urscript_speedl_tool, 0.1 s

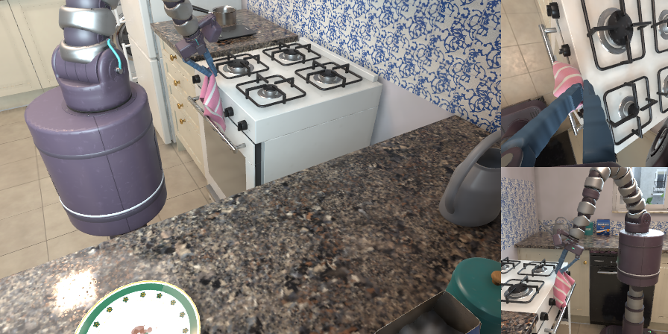R -157 590 1366, 27 89 36, 85 -40 35, 2. Camera 1542, -1 61 79, 100 1 0

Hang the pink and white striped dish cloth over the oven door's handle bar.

speedl(in_tool([-0.006, -0.068, 0.111, 0.00, -0.06, -0.02]), a=5)
rq_move(255)
